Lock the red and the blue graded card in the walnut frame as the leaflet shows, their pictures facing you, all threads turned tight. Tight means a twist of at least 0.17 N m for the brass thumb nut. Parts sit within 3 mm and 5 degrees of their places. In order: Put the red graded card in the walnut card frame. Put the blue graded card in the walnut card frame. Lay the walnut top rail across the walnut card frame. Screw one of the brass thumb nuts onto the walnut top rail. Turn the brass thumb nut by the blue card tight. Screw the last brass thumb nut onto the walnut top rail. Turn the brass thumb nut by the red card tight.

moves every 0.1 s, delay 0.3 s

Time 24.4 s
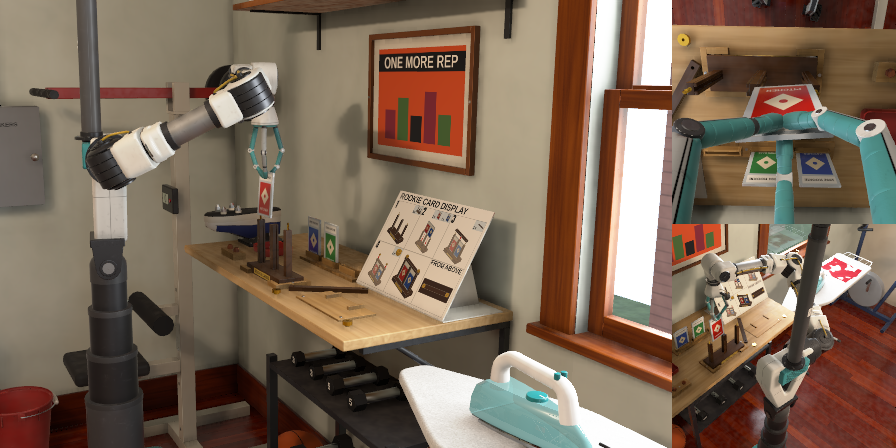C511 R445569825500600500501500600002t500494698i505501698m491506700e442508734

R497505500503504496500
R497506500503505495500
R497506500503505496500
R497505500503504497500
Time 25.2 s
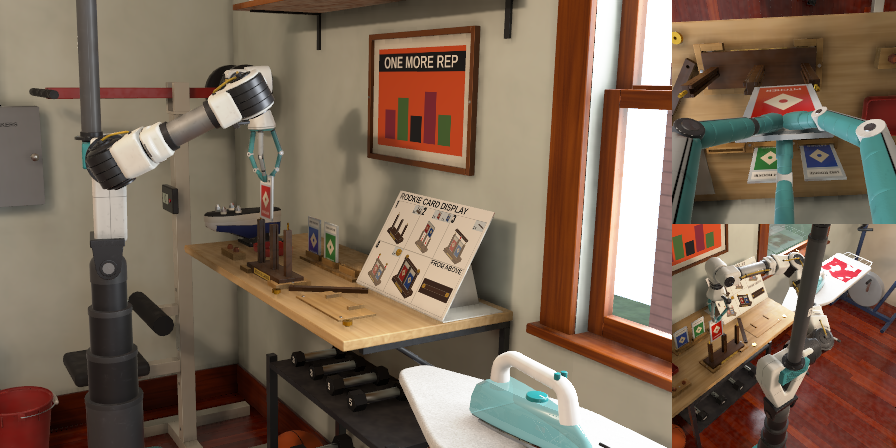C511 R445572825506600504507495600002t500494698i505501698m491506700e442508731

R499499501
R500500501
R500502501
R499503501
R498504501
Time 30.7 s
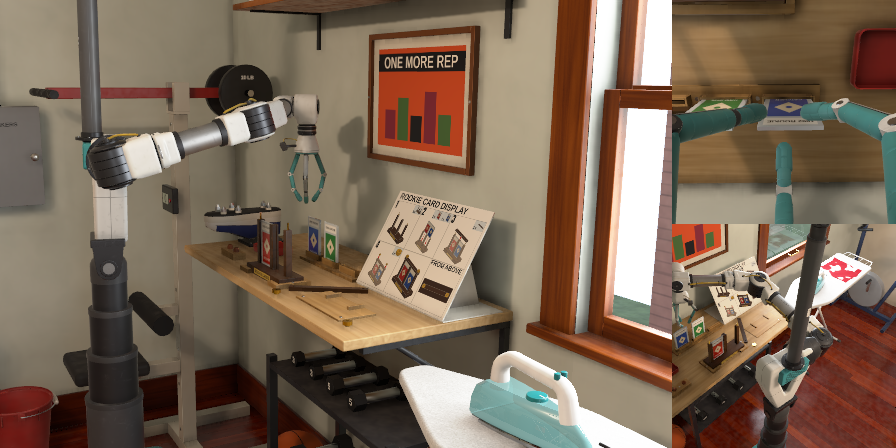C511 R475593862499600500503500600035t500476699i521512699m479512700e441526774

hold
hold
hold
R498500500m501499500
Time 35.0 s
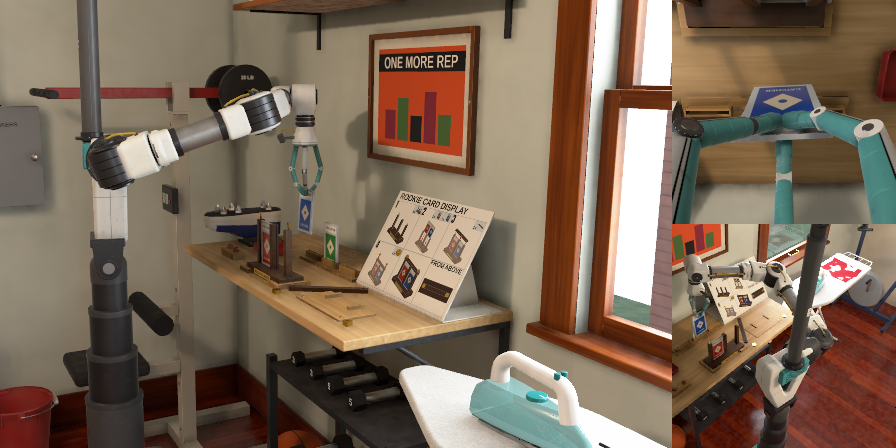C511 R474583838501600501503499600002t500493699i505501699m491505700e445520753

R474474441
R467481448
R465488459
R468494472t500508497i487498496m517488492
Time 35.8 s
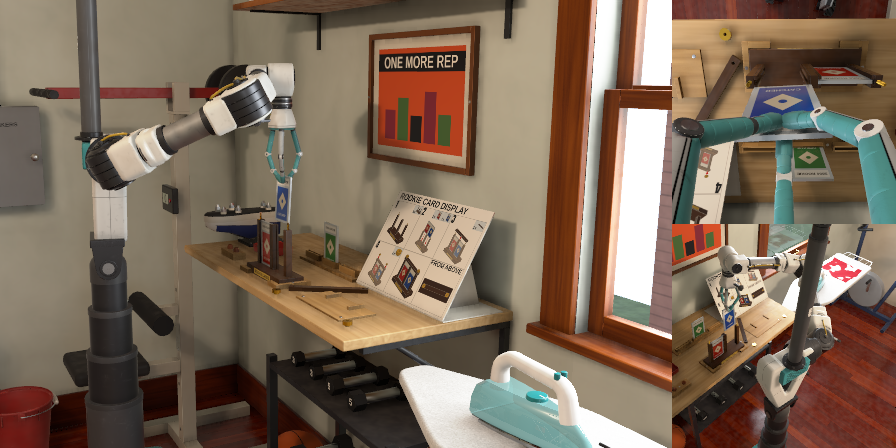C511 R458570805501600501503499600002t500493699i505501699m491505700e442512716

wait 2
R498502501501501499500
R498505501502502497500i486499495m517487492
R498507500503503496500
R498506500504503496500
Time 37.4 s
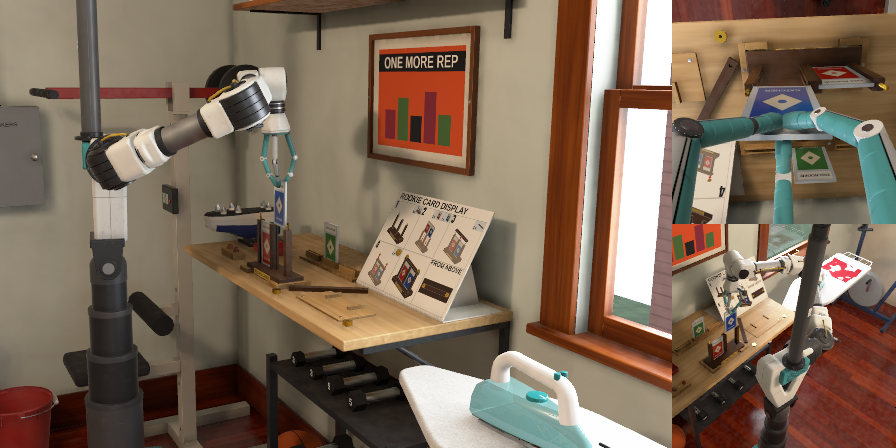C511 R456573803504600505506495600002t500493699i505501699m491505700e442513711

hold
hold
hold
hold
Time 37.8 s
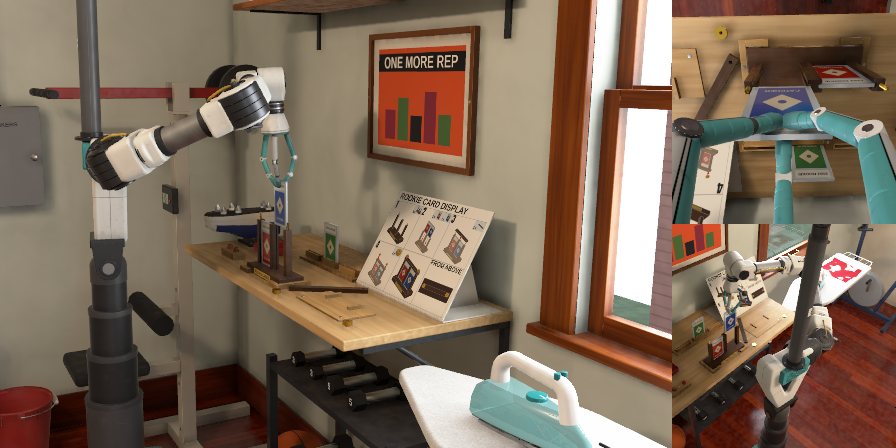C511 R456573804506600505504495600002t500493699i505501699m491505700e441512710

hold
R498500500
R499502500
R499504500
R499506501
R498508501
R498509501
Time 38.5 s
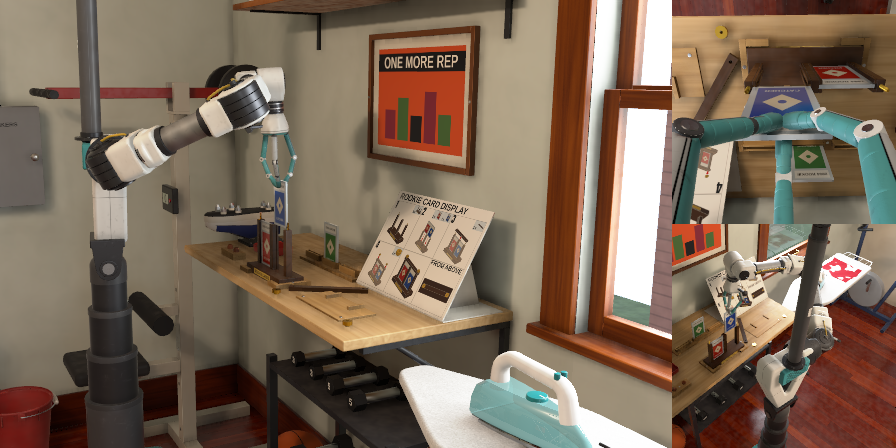C511 R456573804506600505504495600002t500493699i505501699m491505700e441512710

R498507501
hold
hold
hold
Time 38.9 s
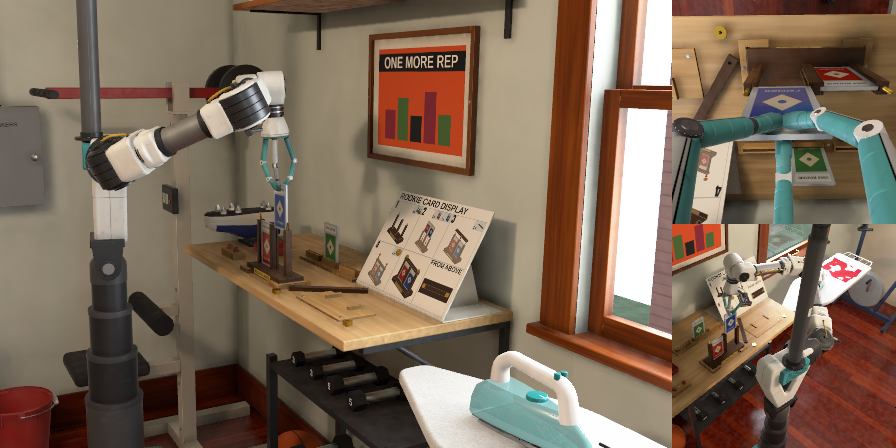C511 R456576804506600505504495600002t500493699i505501699m491505700e442514710

hold
R498507501
R499516501
R499529501
R499538500
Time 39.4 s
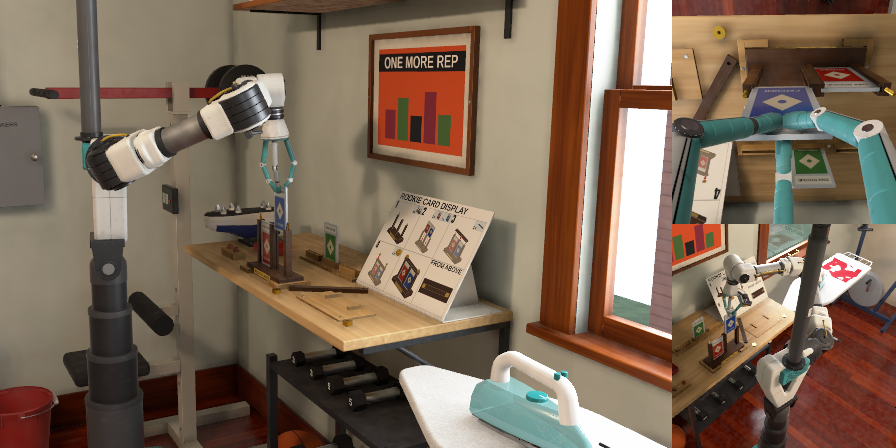C511 R456577804506600505504495600002t500493699i505501699m491505700e442514710

R499545500e507522495
R498548500e507523496
R498547501e506521497
R498542501
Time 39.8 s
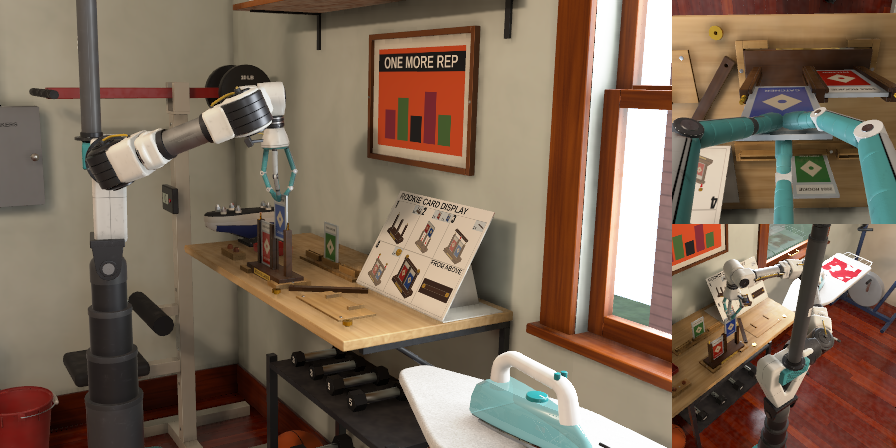C511 R456584804506600505504495600002t500493699i505501699m491505700e443518710

R498532501
R498523501
R498516501
R499512501t500505498i491500497m514491493
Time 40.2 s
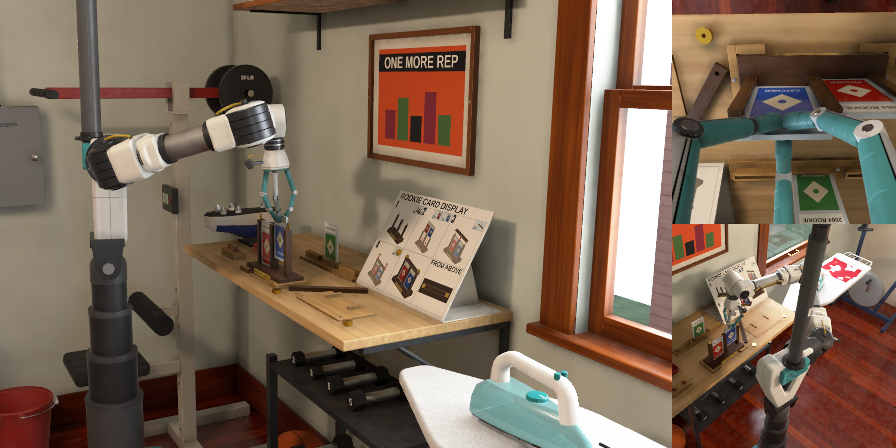C511 R456600804506600504504495600002t500493699i505501699m491505700e445525709

R499508501t500502499i497500499m505497498
Rt500499500i501500500m499500500
Rt500499500i501501500m499500500
Rt500498500i502501500m499501500
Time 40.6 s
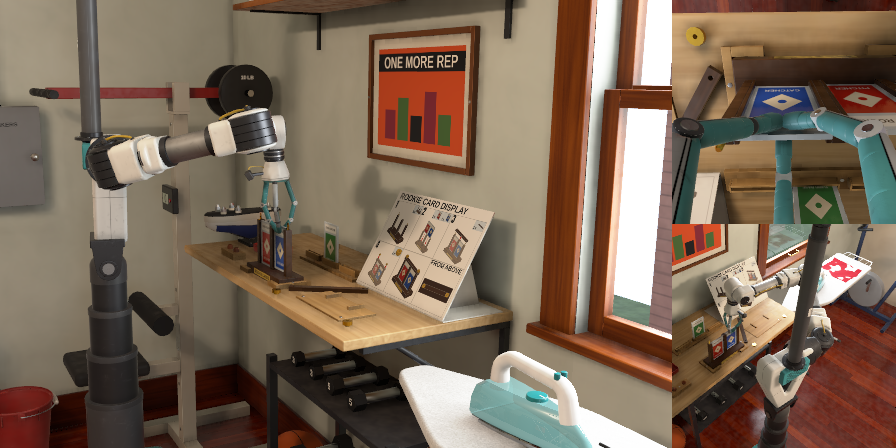C511 R456607804506600505504495600002t500493699i505501699m491505700e446528709

Rt500498500i502502500m498501500
Rt500494500i506505500m496503500
Rt500486500i511508500m492505499
Ri511507500m493504499
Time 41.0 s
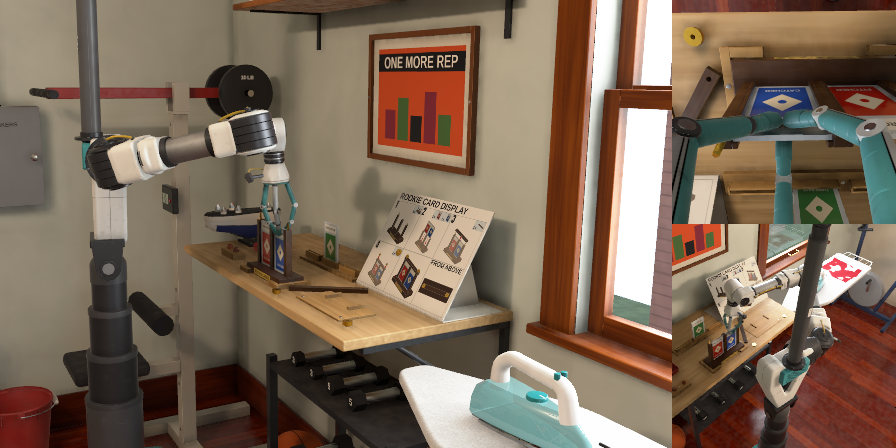C511 R456608804506600505504495600007t500491699i507502699m489506700e447529709

Rt500493501
Rt500499501i503502501
R498493500t500495500i506504500m495503500
R498484500500501500500t500490500i509506500m491505500
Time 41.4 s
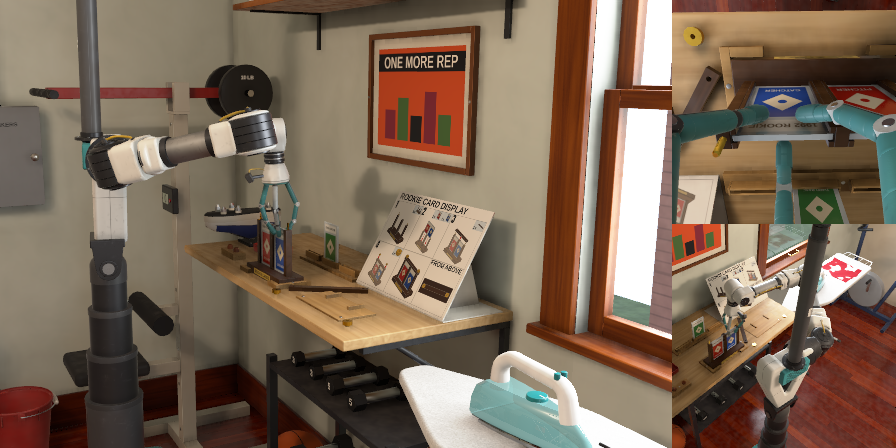C511 R456608804506600505504495600031t500477699i518510699m481511699e447529709

R501470498i508505500m492505500
R505458495499502501500
R515456484499502501500e491483486
R526463471498503502500e489487477
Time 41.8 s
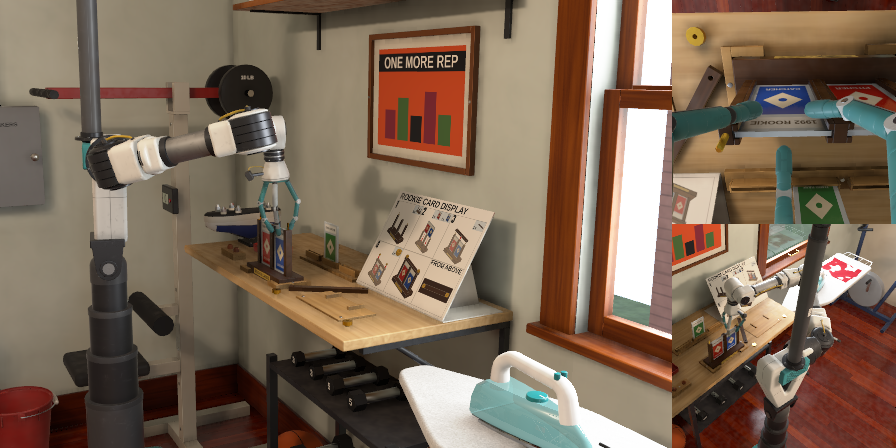C511 R456605803506600505504495600048t500469699i526515699m474515699e446528709

R537476459498504502500
R543487452498505503500
R546497449498505503500
R547505449498505503500
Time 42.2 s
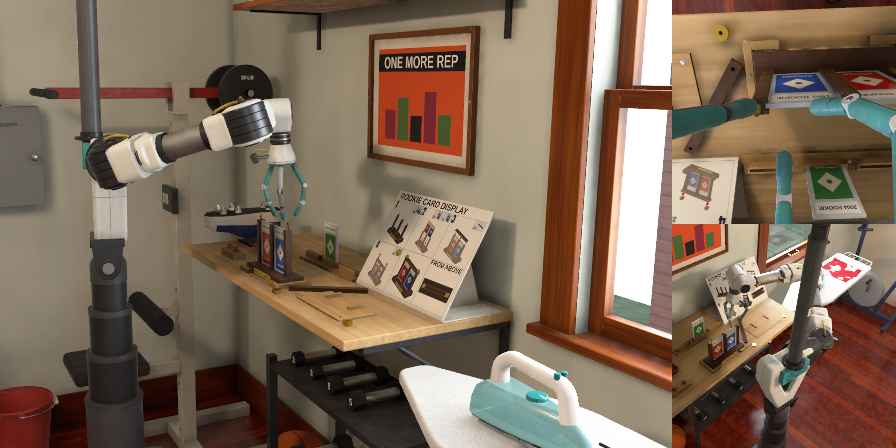C511 R462593798505600504507496600053t500467700i529516700m471517699e444523706

R538520459498504502500e496516480
R524539473498504502500e500520488
R511553487e503523494
R503559496e504525496
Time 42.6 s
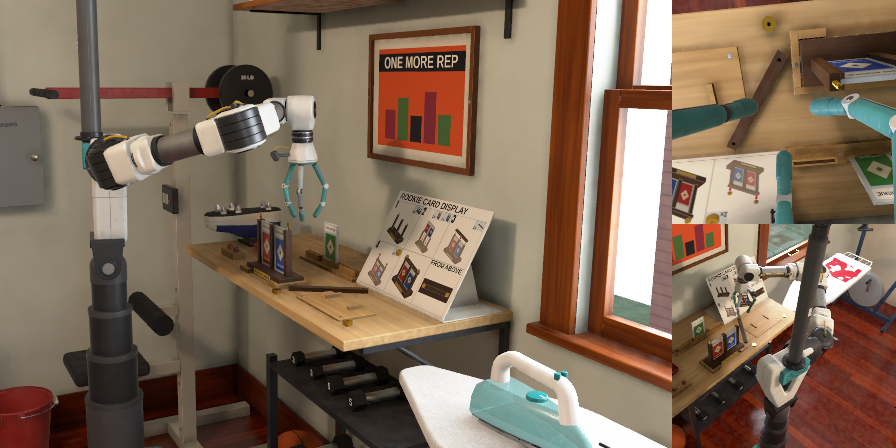C511 R477592781501600502512498599053t500467700i529516700m471517699e441526696

R500552500
R499540501
R498525501
hold
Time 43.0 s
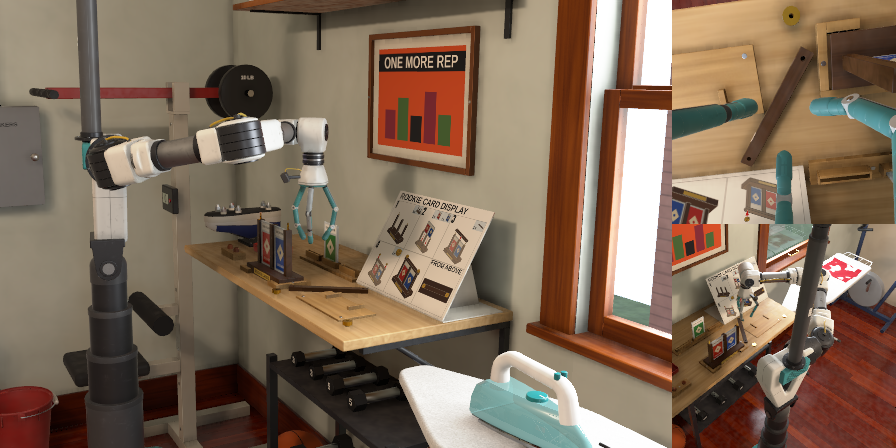C511 R481609776499600500515500599053t500467700i529516700m471517699e441532693

hold
hold
hold
R500507502t500502500i498499500m502499500
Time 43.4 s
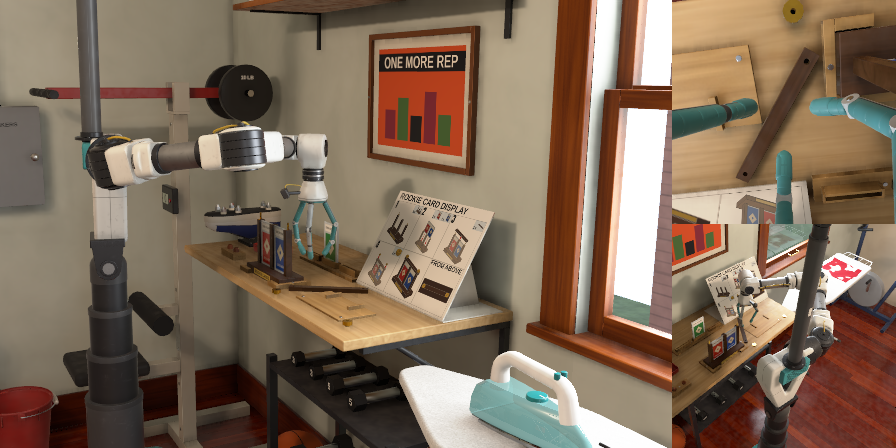C511 R481617776500600500515500599053t500467700i529516700m471517699e442537693

R501516503499499500500t500504499i494497499m505497499
R503530505499498500500t500502500i498499500m502499500
R504540507500497500500
R504545507500497500500
R503545506e505521507
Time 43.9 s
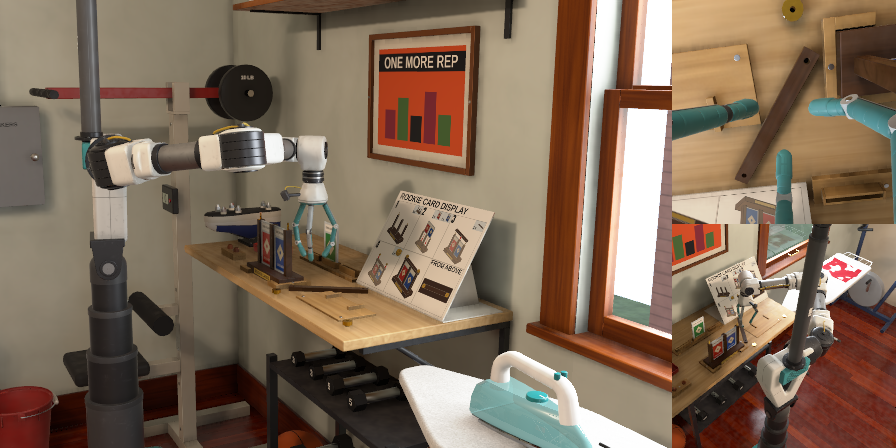C511 R482619776500600500515500599049t500469699i526515699m473516699e443538693

R501538504500498499500e503516504
R500529503
R500521501
R499515500
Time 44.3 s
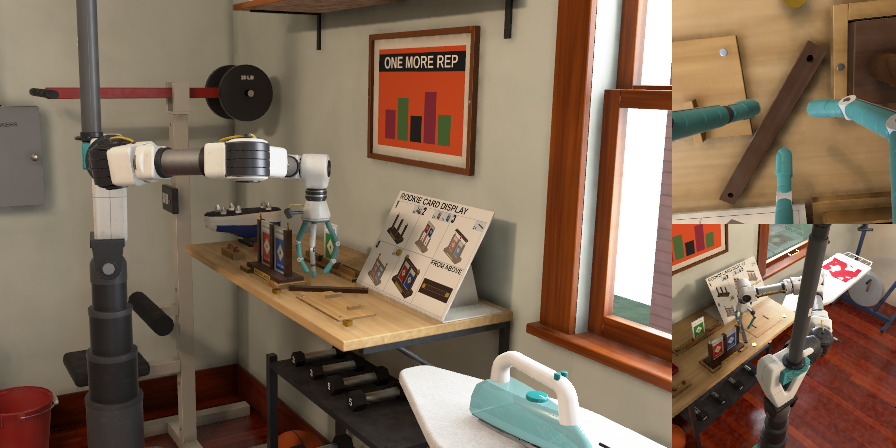C511 R483633778499600500512500599048t500469699i526515699m474515699e445544696

hold
hold
hold
Ri501501500
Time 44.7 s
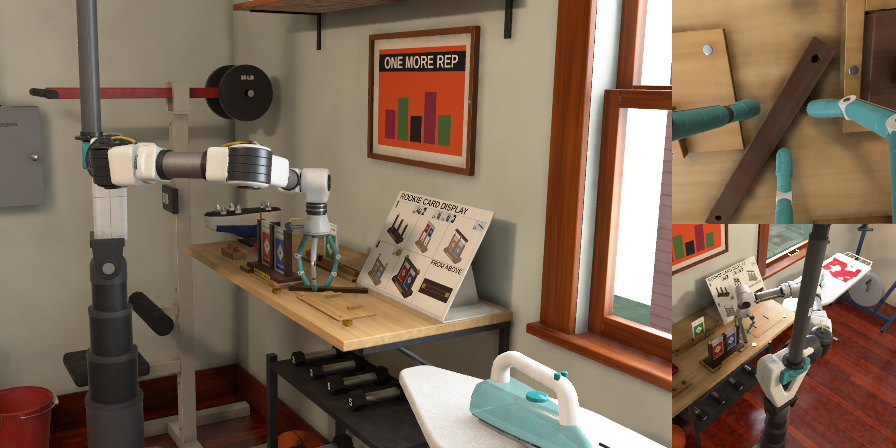C511 R484641778500600500511500599048t500469699i526515699m474515699e445548698

hold
Rt500506500i496497500m504497500
Rt500511500i491494500m509494500
Rt500512500i490494500m510494500
R499500501t500501500i499500500m501500500
Rt500511496i487493495m512493495
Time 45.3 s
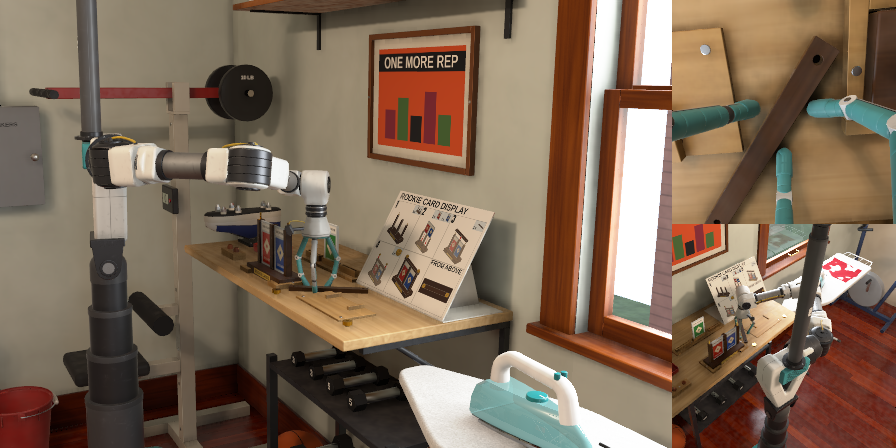C511 R484642778500600500511500599047t500471699i526515699m474515699e445548697

Rt500522492i475484489m525484489
Rt500530488i466479483m534479483
Rt500530488i478481488m523481488
R498495501t500534487i484479491m516479491
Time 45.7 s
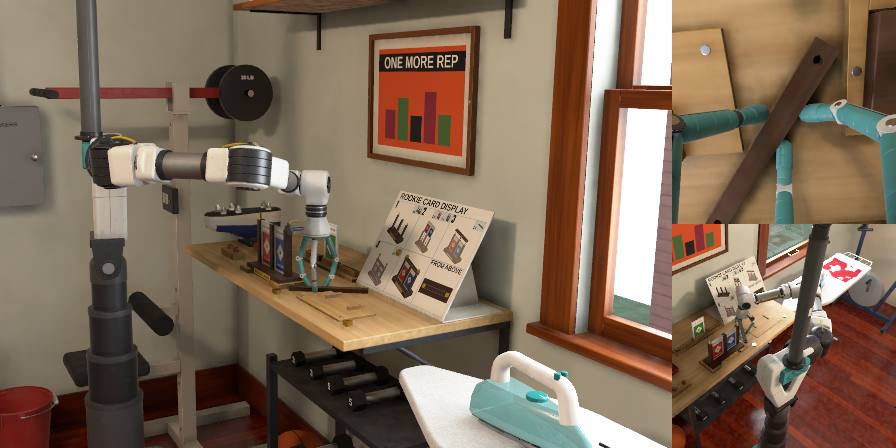C511 R484642778500600500511500599028t500479699i517511698m483511699e445548698

R498487501t500531489i485477491m515477491
R498476501i486476491
R498467501i486476490m514476490
R498460503t500531488i488476490m512476490
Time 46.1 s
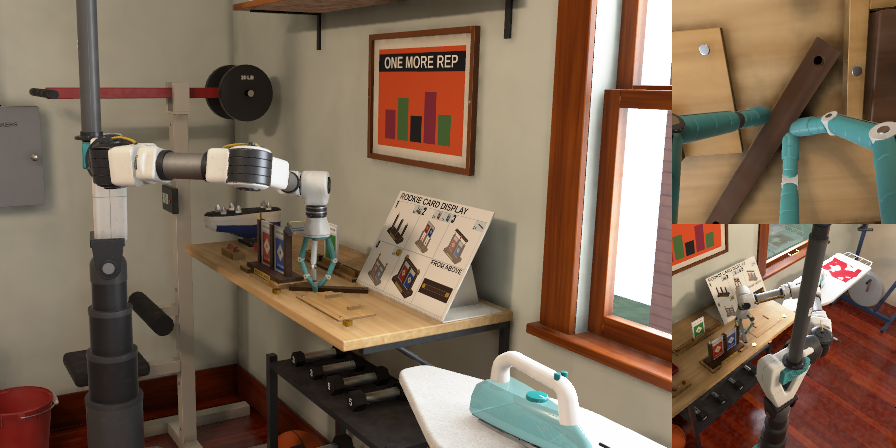C511 R484643778500600500511500599014t500481698i504510695m496510695e445548698

R496457504t500530489i479482488m520482488e497481497
R495458505t500529490i480483489e498480500
R495465504
R496476503t500528490i481482489m519482489
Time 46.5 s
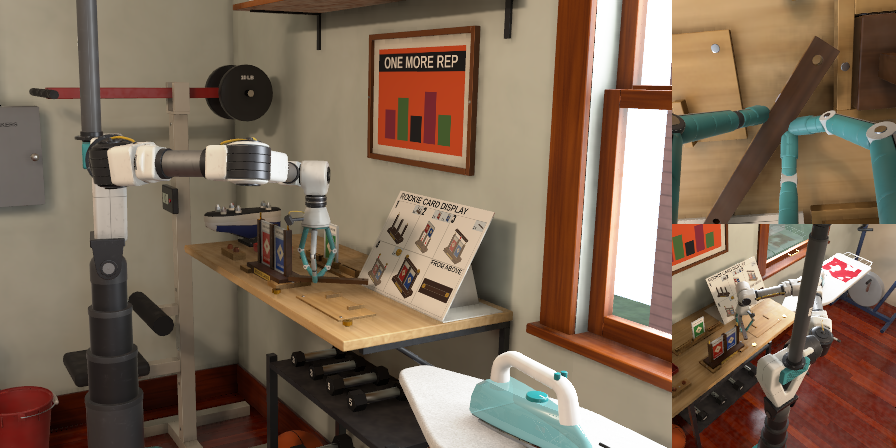C511 R484634778500600500511500599013t500480699i504508696m496508696e445545697

R497486502i482482489
Rt500527490m518483489
Ri482483490
hold
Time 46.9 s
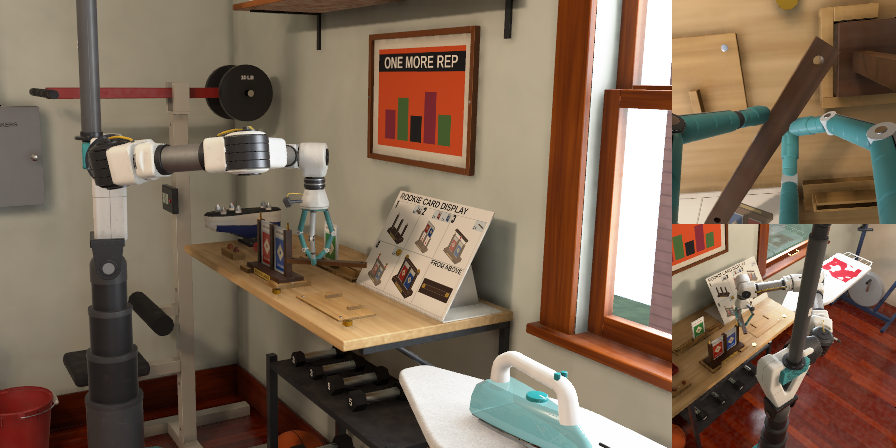C511 R483622780500600500511500599013t500480698i504509696m496509696e444539697

hold
R499490501
R499480501
R499464501
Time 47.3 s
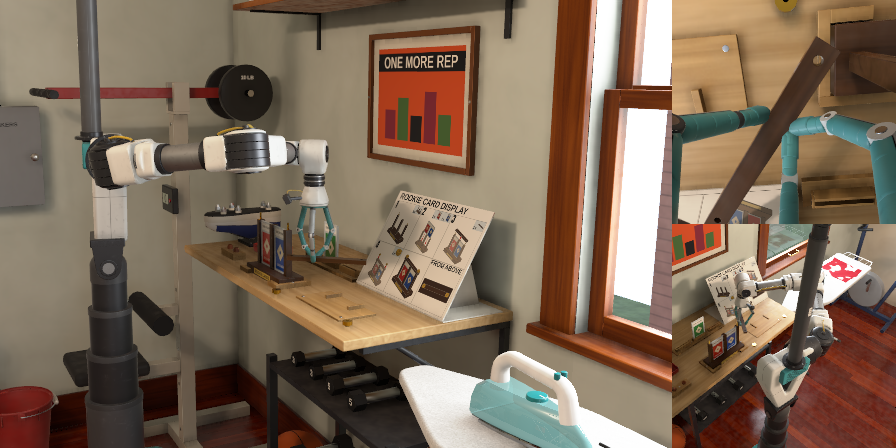C511 R482621780500600500511500599014t500480698i504509696m496509696e444539697

R498452500500498500500
R498446500500491500500e495478499
R498445501500483500500e495478500
R498454501500474500500e496482501
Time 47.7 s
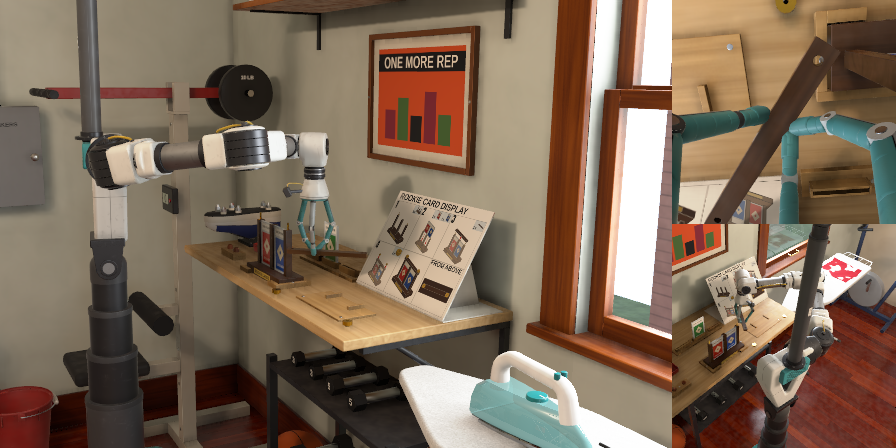C511 R483615780500600500511500599014t500480698i504509696m496509696e444537697

R497463502500467500500
R494474505500461499500
R490481508500456499500
R486486512500452499500e501499503
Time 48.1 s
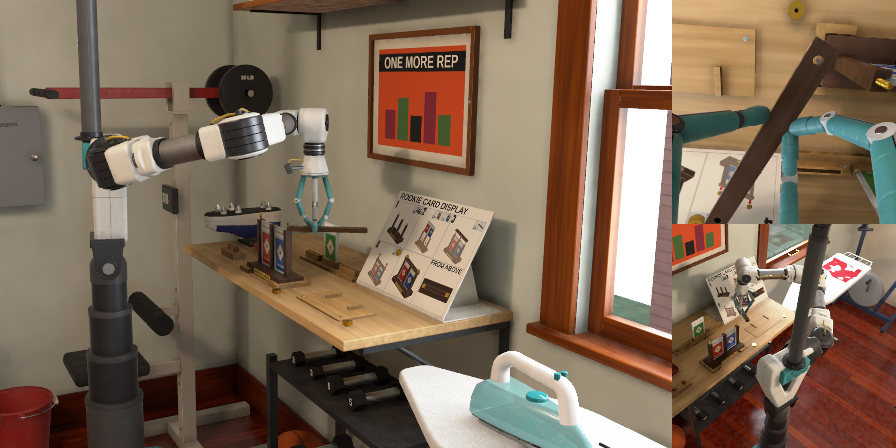C511 R482598780500600501491499600014t500480698i504509696m496509696e442530697

R482490515500449499500e502501504
R480494518500447498500i482482489m518482489e502501504
R478496520500446498500
R477497521500446498500
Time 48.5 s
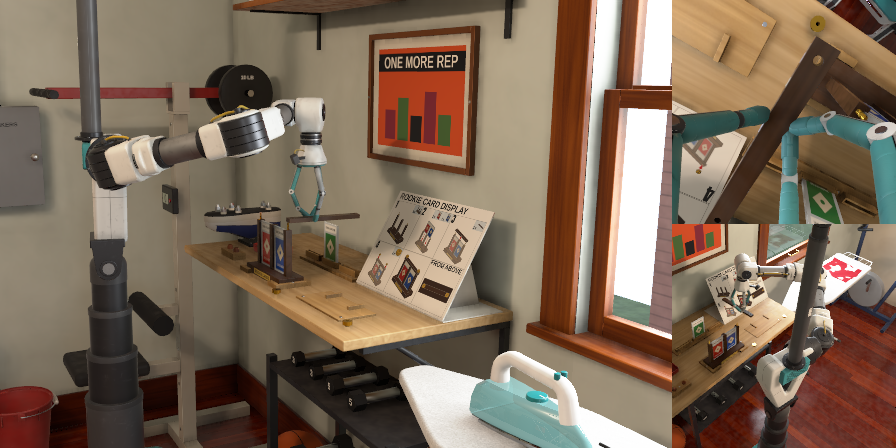C511 R480593782501600501446499584014t500480698i504509696m496509696e442528698

R476498521500447498500
R475499522500448498500e504504508
R475499522500450499500e504503509
R476499521500454499500e504503509
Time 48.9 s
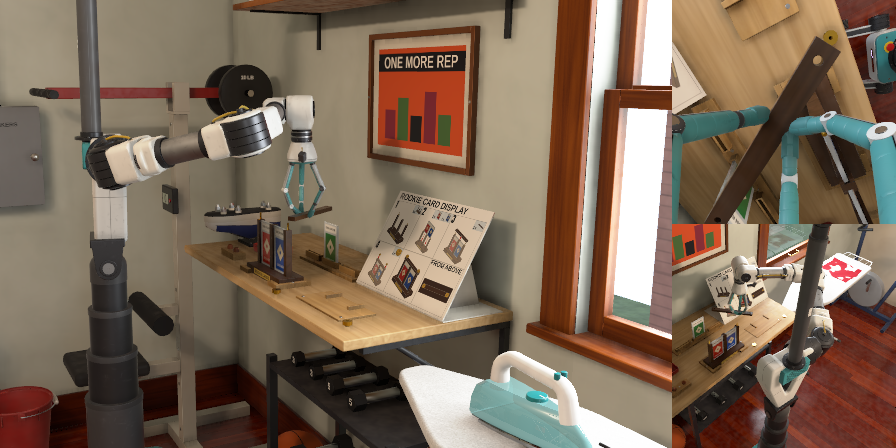C511 R473592788502600502408501539013t500480698i504509695m496509696e444529700

R477499520501459499500e504505509
R477499520501464499500e504504510
R477499521501470499500e504503511
R475501523500479499500e504500514
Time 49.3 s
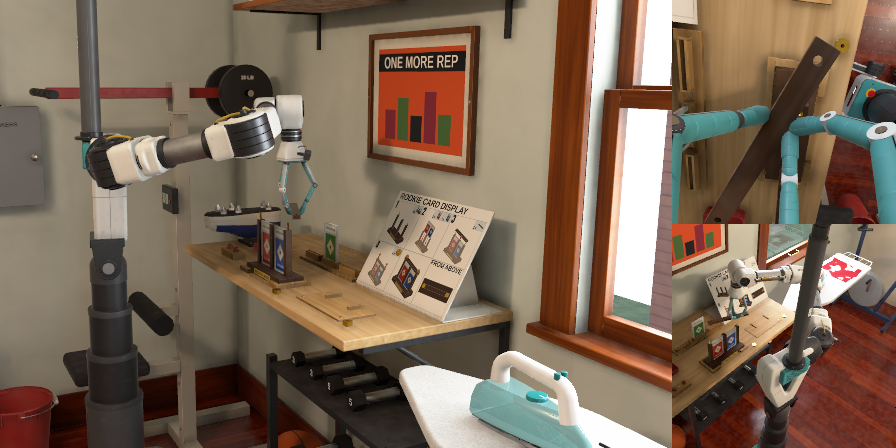C511 R466592795502600503401503485013t500480698i504509695m496509696e445529704

R474505524500488500500
R478509519
R485512513500498500500
R492510506
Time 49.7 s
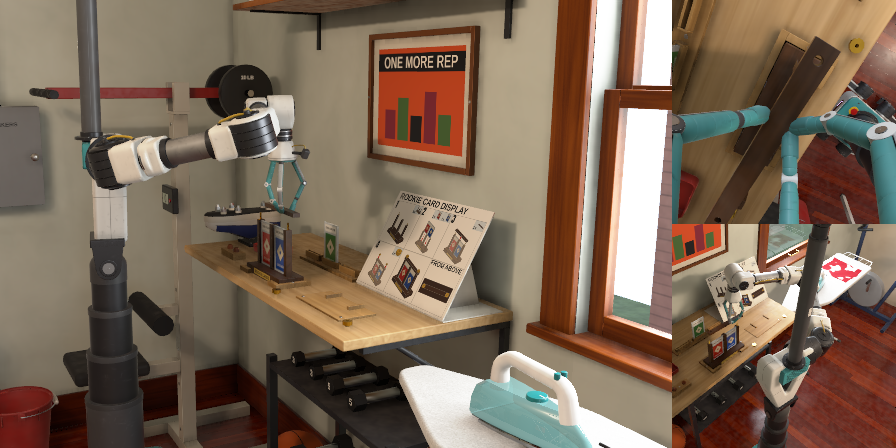C511 R459592802502600504411504455013t500480698i504509695m496509696e447530708

hold
hold
hold
hold
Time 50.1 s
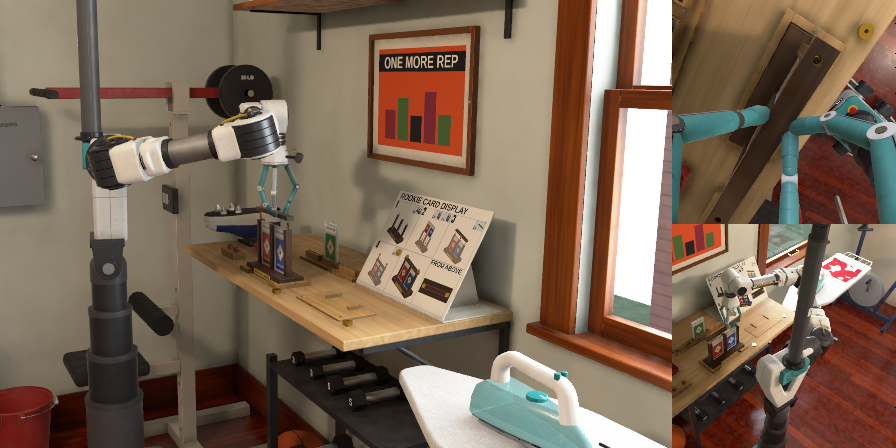C511 R455595806502600504412504452013t500480698i504509695m496509696e448531712

R498500500501499500500
hold
R498500499
hold
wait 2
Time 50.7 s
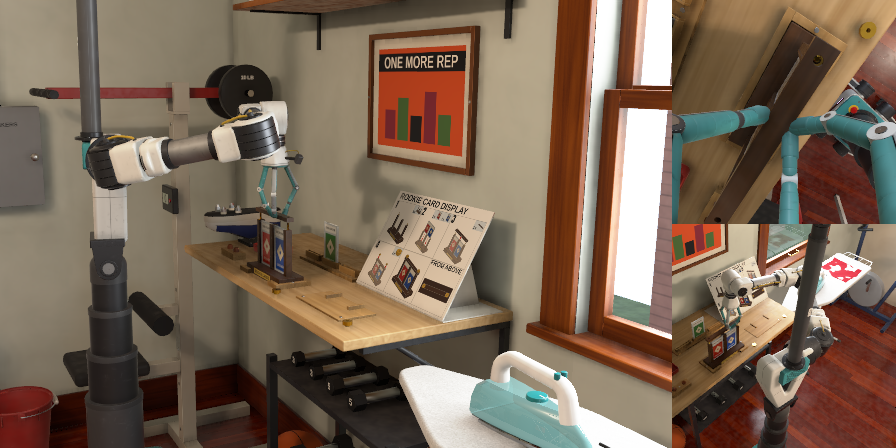C511 R454596806502600505412504452013t500480698i504509695m496509696e448532712

R498499501
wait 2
R498501501
R498502501
R498504501t500528490i482481489
R498506501
R498508501
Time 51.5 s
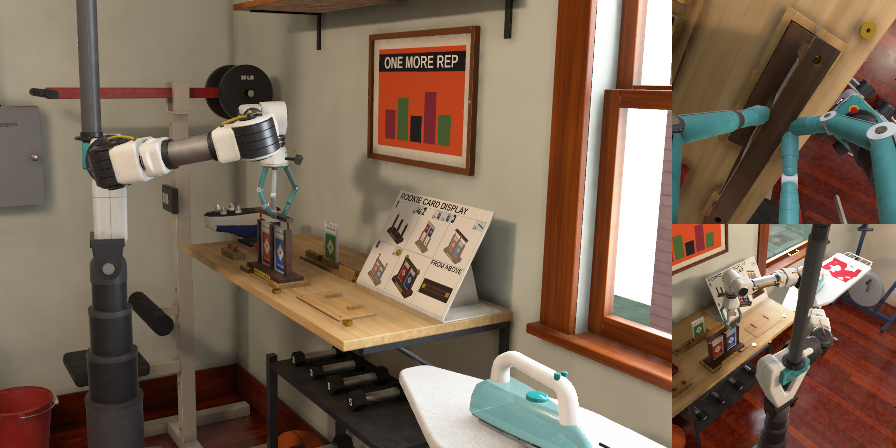C511 R454596806502600505413504452013t500480698i504509695m496509696e448532711

R498509500
R498509500
R499508501
R499506501
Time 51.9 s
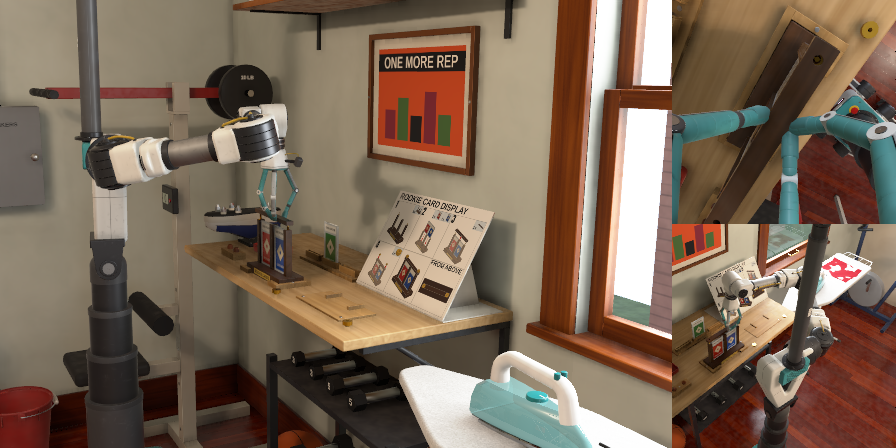C511 R454598806502600505413504452013t500480698i504509696m496509696e448533711

R498504501
hold
R498500501i483481489
hold
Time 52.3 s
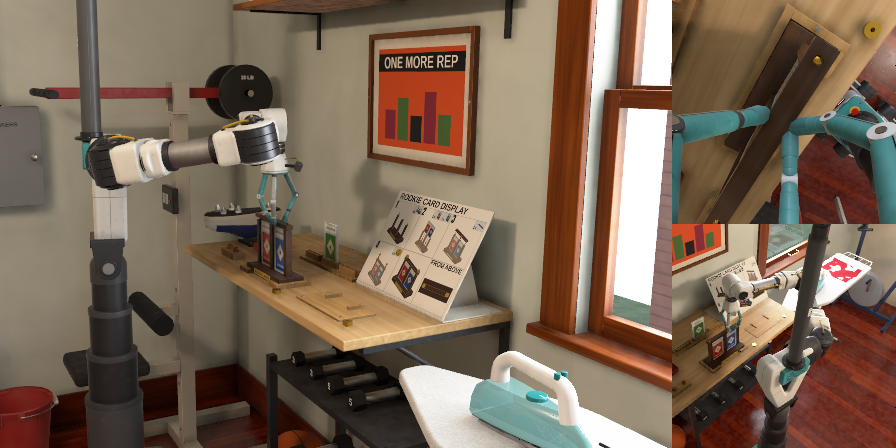C511 R454601806502600505412504452013t500480698i504509696m496509696e448535711

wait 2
Rt500521493i487486492m514486492
Rt500507498i496495498m505495498
Rt500499500i501500500m499500500
Rt500499500i501501500m499501500
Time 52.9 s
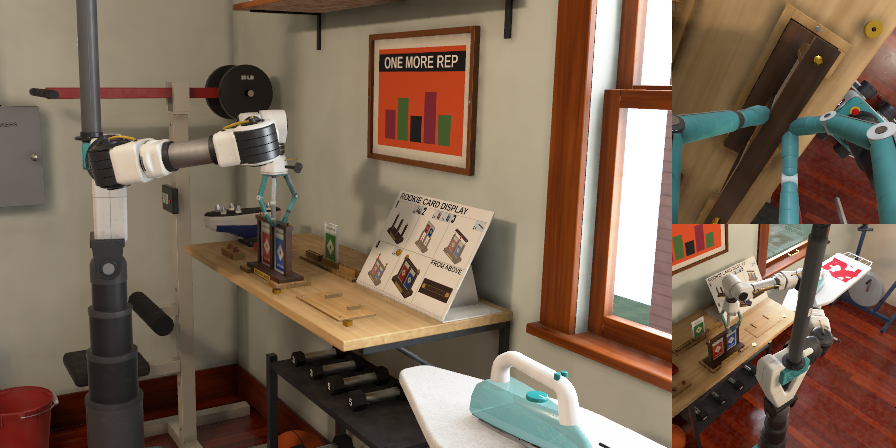C511 R454602806502600505413504452013t500480698i504509695m496509696e448535711

Rt500499500i501501500m498501500
Rt500499500i502501500m498501500
Rt500495500i508503501m492503501
Rt500489500i517505502m484505502
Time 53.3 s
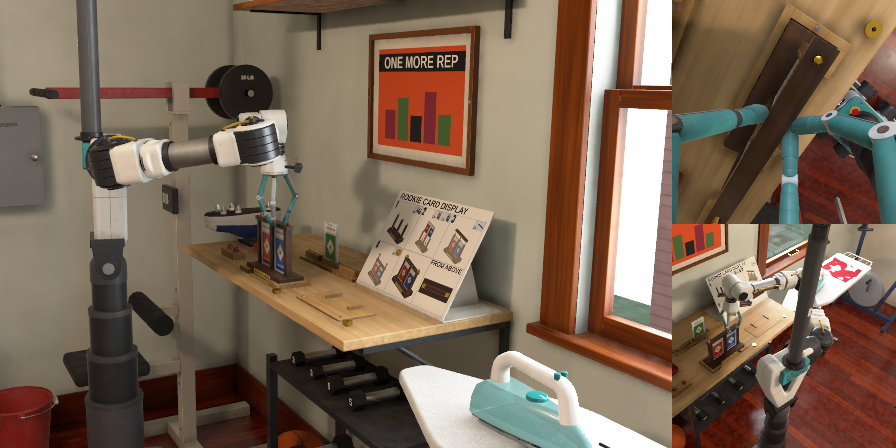C511 R454602806502600505413504452018t500477699i506510696m494510696e448535711

Rt500492501i516504503m484504503
Rt500497500i511502502m489502502
Ri503499501m498499501
R499493500t500505500i498497501m503497501
R499485499500501500500
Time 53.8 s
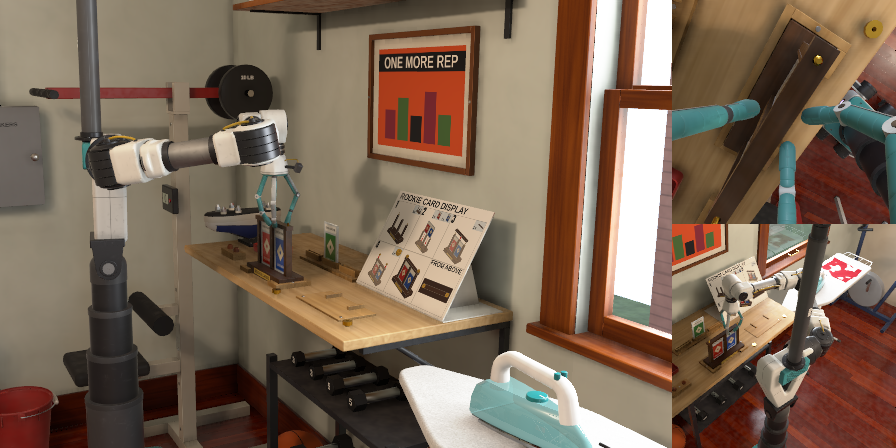C511 R454602806502600505413504452043t500468699i521515698m479515698e448535711

R499475491500503500500t500504500
R499468481499506500500t500501500i499499500m501499500
R500471465499508500500t500505499i492496498m507496498e487485468
R500480451498510501500t500503501i499500500m500500499
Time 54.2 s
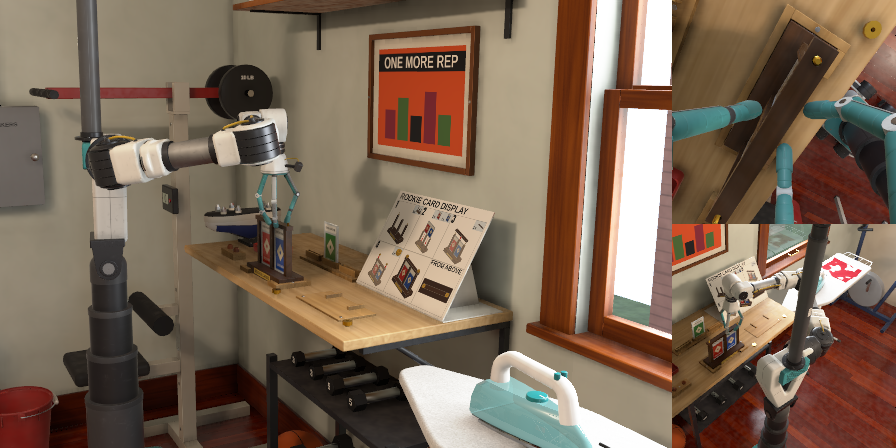C511 R454601806502600505412504452040t500472699i522513700m479513700e448534711

R501489441498511501500t500502500i501501500m498501500
R501495436498512501500
R501503437498513501500
R501512440497514502500
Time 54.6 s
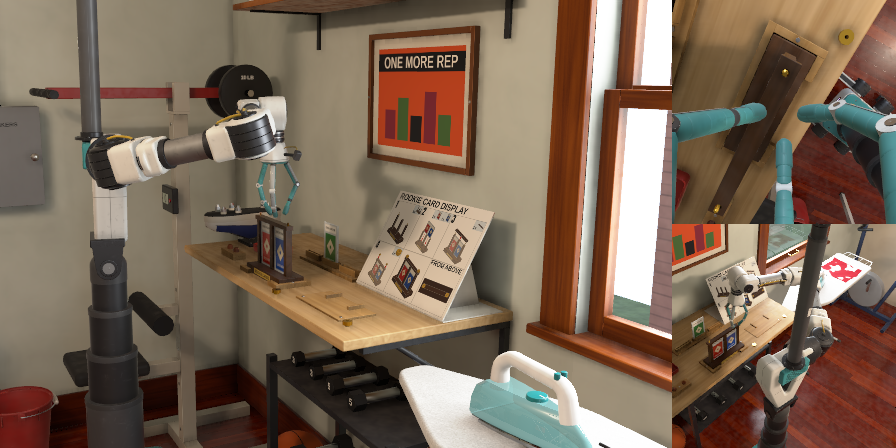C511 R455592797502600504409504459030t500476699i517510699m483510699e445530703

R501528454497513502500e480517461
R500544473497511501500e488520474
R499556489498507500500
R499562498499504500500
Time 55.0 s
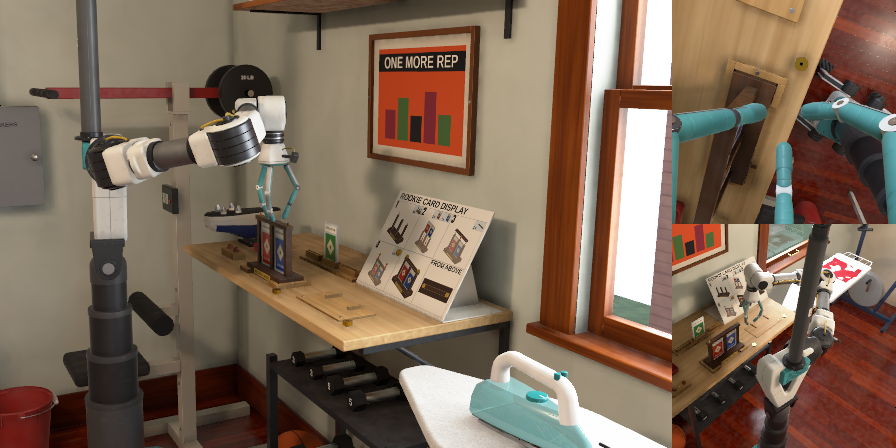C511 R455592776501600503404502472035t500476699i521512699m479512699e437533685

R498561501
R498556501
R498545500
R498534500
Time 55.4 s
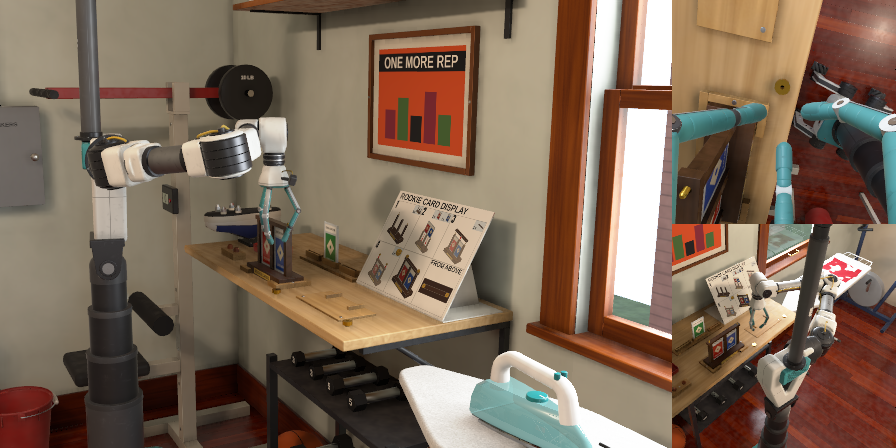C511 R456608769500600500402500482035t500476699i521512699m479512699e435540680

R498521501
hold
hold
R499500501
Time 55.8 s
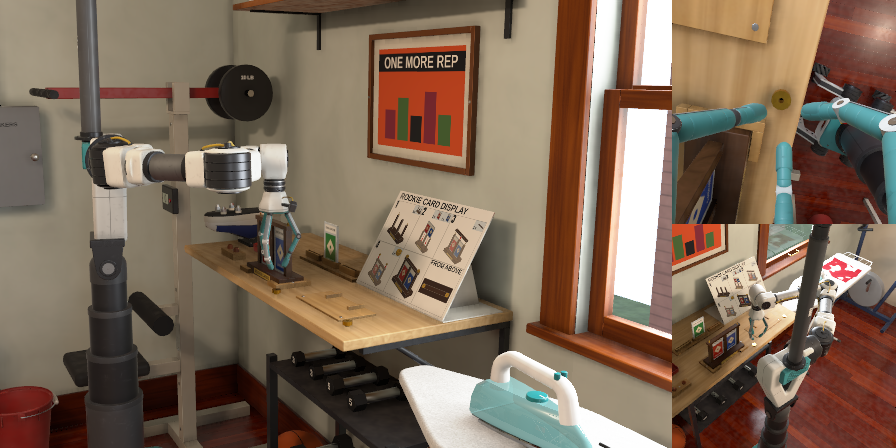C511 R455625769500600500402500482035t500476699i521512699m479512699e436548680

hold
hold
hold
R499505501
R500512501e499503498
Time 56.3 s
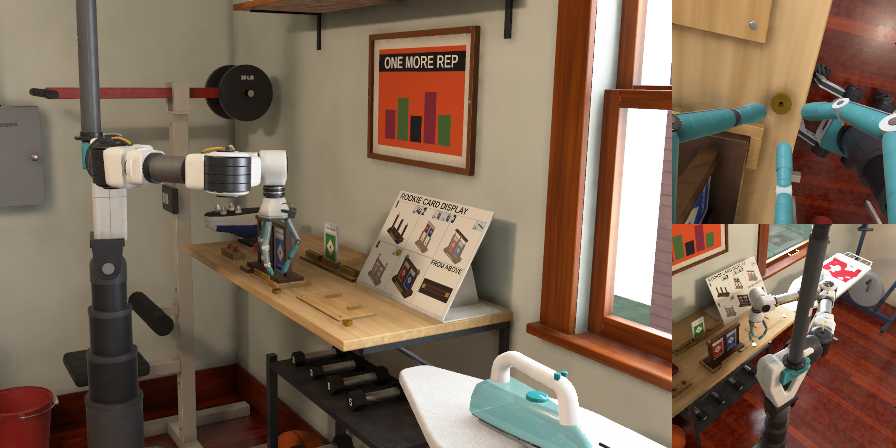C511 R455628769500600500402500482035t500476699i521512699m479512699e436549679

R501522501
R502528501
R501528501
R500524501
R499518501
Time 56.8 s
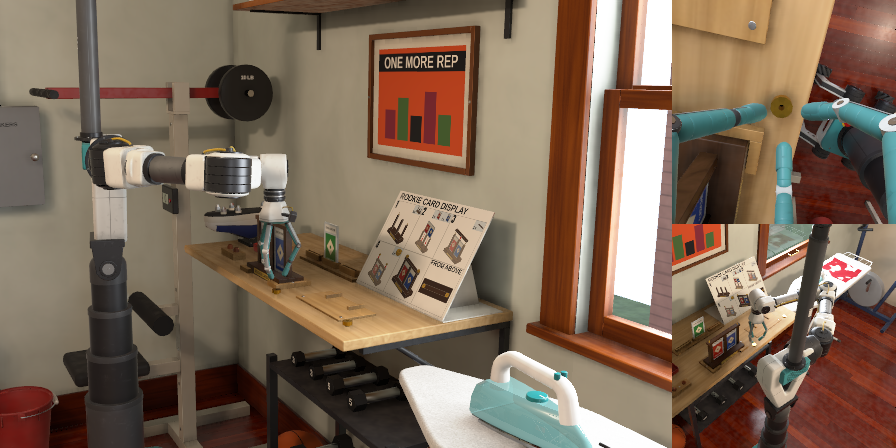C511 R456631769500600500402500482035t500476699i521512699m479512699e436550680

R498513501
R498508501
hold
hold
